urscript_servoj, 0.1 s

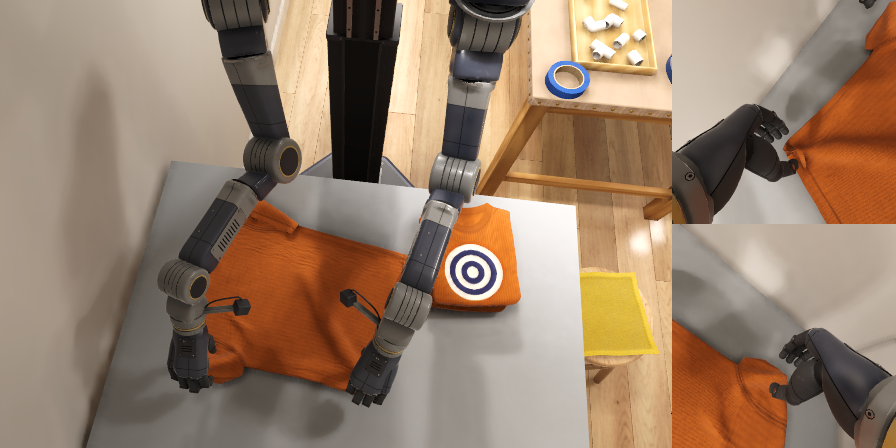R joints -16 40 40 61 -10 -59 -24, 648 -230 849, 0 1 -100, 100 3 0, 42, tips 15 18 125, 21 75 125, 4 75 125, -12 75 122, -28 78 109. L joints 2 36 -19 61 16 -59 -8, 627 85 844, 0 0 -100, -93 37 0, 42, tips 15 -18 124, 21 -75 125, 4 -75 125, -12 -76 122, -28 -77 109. Torso joints 639. Base. Camera 739 56 1890, -38 -6 -92, -13 99 -1
servoj([-0.2842, 0.6988, 0.7063, 1.0719, -0.1769, -1.0281, -0.4181]) # right
rq_move(144) # right
set_thumb([0.015, 0.018, 0.125]) # right
set_index([0.021, 0.075, 0.125]) # right
set_middle([0.004, 0.075, 0.125]) # right
set_ring([-0.012, 0.075, 0.122]) # right
set_little([-0.028, 0.078, 0.109]) # right
servoj([0.0300, 0.6214, -0.3284, 1.0727, 0.2786, -1.0265, -0.1394]) # left
rq_move(143) # left
set_thumb([0.015, -0.018, 0.124]) # left
set_index([0.021, -0.075, 0.125]) # left
set_middle([0.004, -0.075, 0.125]) # left
set_ring([-0.012, -0.076, 0.122]) # left
set_little([-0.028, -0.077, 0.109]) # left
set_torso([0.639])
set_base([0.000, 0.000, 0.0000])

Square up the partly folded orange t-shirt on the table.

servoj([-0.3328, 0.6952, 0.7085, 1.0868, -0.2767, -1.0070, -0.2600]) # right
set_ring([-0.012, 0.076, 0.122]) # right
set_little([-0.027, 0.077, 0.110]) # right
servoj([0.0010, 0.6133, -0.3204, 1.0985, 0.1806, -1.0408, 0.0134]) # left
set_middle([0.005, -0.076, 0.125]) # left
set_ring([-0.012, -0.075, 0.122]) # left
set_base([0.000, 0.000, -0.0002])
